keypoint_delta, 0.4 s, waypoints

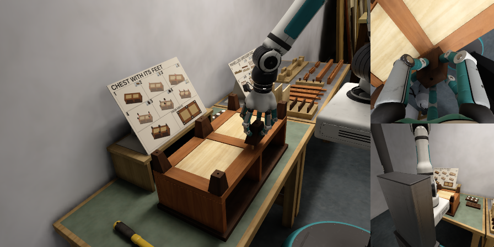R 202 472 822, -8 99 6, 80 10 -59, 33, tips 0 -26 146, 36 -12 146, 12 20 146, -13 20 145, -34 -12 146. Base. Camera 1457, -5 46 89, 99 11 0

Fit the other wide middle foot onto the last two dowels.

R501512500509500491485498509t500524486i469506485m502477490r497478491l532507483 B500500500
